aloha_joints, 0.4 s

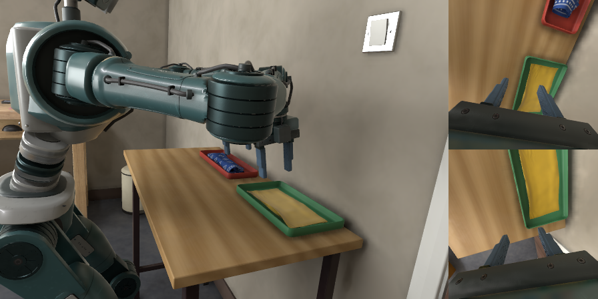R joints 83 57 -79 112 80 -90 -36, 461 -248 164, 18 -1 -98, 98 0 18, 60. L joints 88 8 -86 89 78 -92 -10, 465 -38 163, 18 1 -98, 98 0 18, 60. Torso joints 381. Base. Camera 54 -825 376, 41 88 -24, 91 -40 7
[1.542, 0.141, -1.500, 1.548, 1.365, -1.614, -0.176, 0.55, 1.448, 0.995, -1.381, 1.953, 1.391, -1.575, -0.630, 0.55, 0.381, 0.000, 0.000, 0.000]

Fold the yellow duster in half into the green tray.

done
